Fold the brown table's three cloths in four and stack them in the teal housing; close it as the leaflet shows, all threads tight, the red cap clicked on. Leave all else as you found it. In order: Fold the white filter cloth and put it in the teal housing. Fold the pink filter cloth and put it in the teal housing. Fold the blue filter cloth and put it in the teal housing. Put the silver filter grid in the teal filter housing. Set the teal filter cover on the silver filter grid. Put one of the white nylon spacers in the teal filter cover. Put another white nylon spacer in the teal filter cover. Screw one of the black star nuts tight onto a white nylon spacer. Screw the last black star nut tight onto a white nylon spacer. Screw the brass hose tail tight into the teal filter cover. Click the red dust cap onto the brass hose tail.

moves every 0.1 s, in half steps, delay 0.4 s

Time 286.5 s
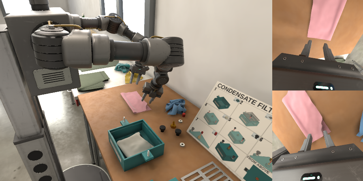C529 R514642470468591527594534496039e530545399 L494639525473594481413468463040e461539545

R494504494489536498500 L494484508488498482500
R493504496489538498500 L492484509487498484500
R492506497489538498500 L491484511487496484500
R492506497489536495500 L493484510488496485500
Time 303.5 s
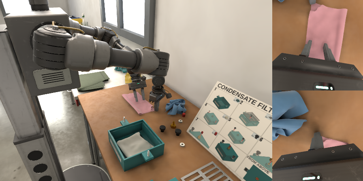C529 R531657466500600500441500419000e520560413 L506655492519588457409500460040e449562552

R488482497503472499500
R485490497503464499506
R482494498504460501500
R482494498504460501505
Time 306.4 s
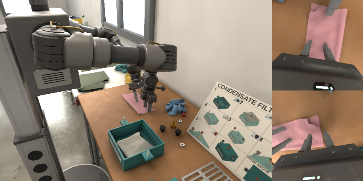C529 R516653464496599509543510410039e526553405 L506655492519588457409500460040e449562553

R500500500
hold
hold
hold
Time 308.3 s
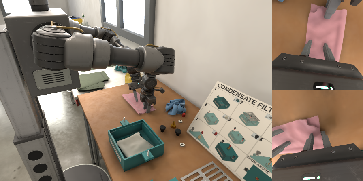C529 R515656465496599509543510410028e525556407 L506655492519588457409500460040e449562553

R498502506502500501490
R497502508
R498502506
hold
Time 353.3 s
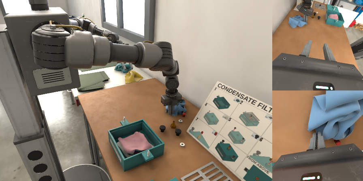C529 R552657458507600502596492527003e523553411 L487611525535550421409500460040e402548580

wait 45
R500496500
R499490502
R498480503499498502500
R494474506498498503500
R491472511497496505500
R490472512498496506500
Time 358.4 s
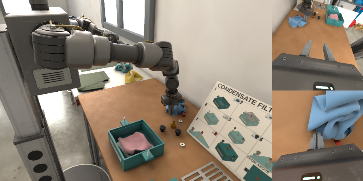C529 R552656458507600502596493527002e523553411 L487611525535550421409500460040e402548580

R490474512497494508500
R491476511497496508500
R492480509498496506500
R496484507
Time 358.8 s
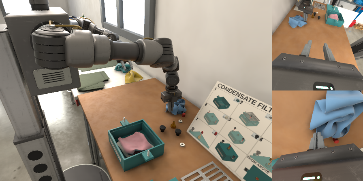C529 R551651459505600501595495529002e524549412 L487611525535550421409500460040e402548580

R496492502499498502500
R499498502
hold
hold
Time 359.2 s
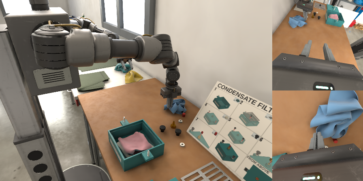C529 R549647461500600500595500532002e523546414 L487611525535550421409500460040e402548580

hold
R496488507
R491476513500502500500
R486462522500504500500
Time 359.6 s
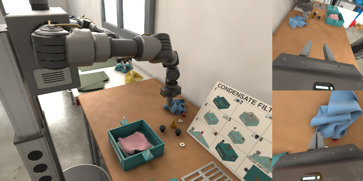C529 R549646462500600499595500533002e522546415 L487612525535550421409500460040e402548580

R481454528500504500500
R482446531502504501500
R480446530502504501500
R480446527500506500500
R476446525
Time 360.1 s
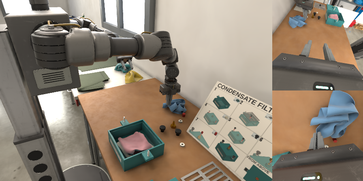C529 R547642464500600499595500531002e522543416 L487611525535550421409500460040e402548580

R476444522500504500500
R475444520500506500500
R473446518500506500500
R473444516500506500500
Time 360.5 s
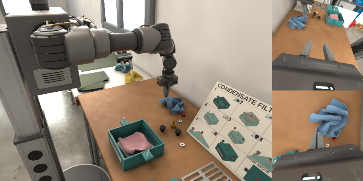C529 R543630471500600500596500528002e521534419 L487611525535550421409500460040e402548580

R471444515
R472444513499506502500
R471446515499506502500e488452507
R471446515500506500500e487452508
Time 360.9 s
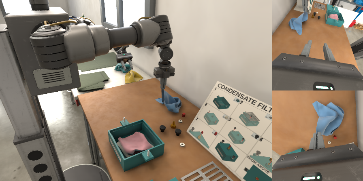C529 R538621474500600500597500525002e521529420 L487611525535550421409500460040e402548580

R471444512500504500500e488450504
R470444509500506500500e486448503
R468444508499506502500e486450500
R467446507e487456498
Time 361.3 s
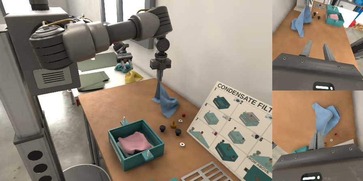C529 R533610477500600500598500521002e519521421 L487612525535550421409500460040e402548580

R465448506500504500500e484450499
R465448503500504500500e483448496
R464448500500504500500e484452495
R462448499499504502500
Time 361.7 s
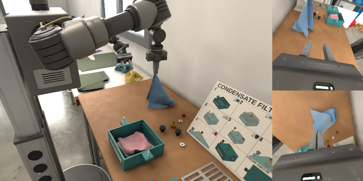C529 R527598480500600500599500517002e516511421 L487612525535550421409500460040e402548580

R462448499500506500500e482454495
R462448499e479452496
R462448499500504500500e480456494
R461448498499504502500e482462495
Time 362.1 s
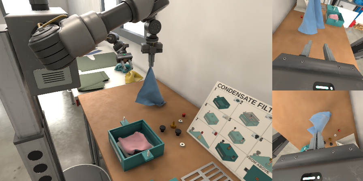C529 R520588481500600500599500515002e513501421 L487612525535550421409500460040e402548580

R461448498499506502500e480462494
R462448499e472452491
R465452498500504500500e471454493
R469458499500504500500
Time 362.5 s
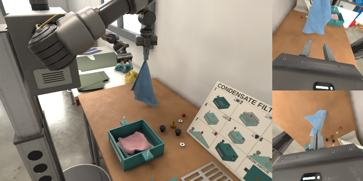C529 R512578480501600500599499512002e510492420 L487612525535550421409500460040e402548580

R474466500
R483476501
R491488499
hold
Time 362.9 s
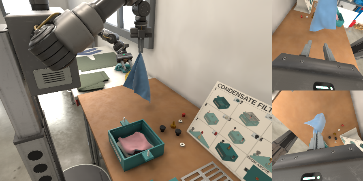C529 R505567480500600500600500508002e505483418 L487612525535550421409500460040e402548580

hold
hold
hold
hold
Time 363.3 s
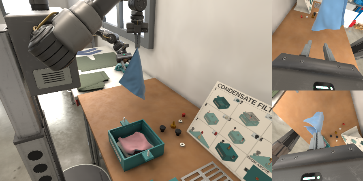C529 R501562480500600500600500507002e502480418 L487611525535550421409500460040e402548580

hold
R500498500
hold
hold
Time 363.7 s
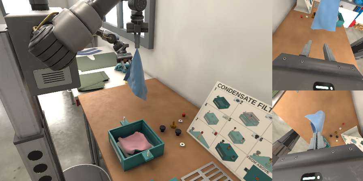C529 R501562480500600500600500507002e502480418 L487611525535550421409500460040e402548580

hold
hold
hold
hold
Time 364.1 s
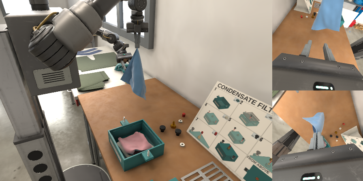C529 R501562480500600500600500507002e502480418 L487611525535550421409500460040e402548580

hold
hold
hold
hold
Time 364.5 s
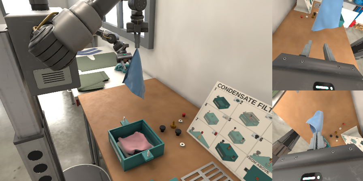C529 R501562480500600500600500507002e502480418 L487611525535550421409500460040e402548580

hold
hold
hold
hold
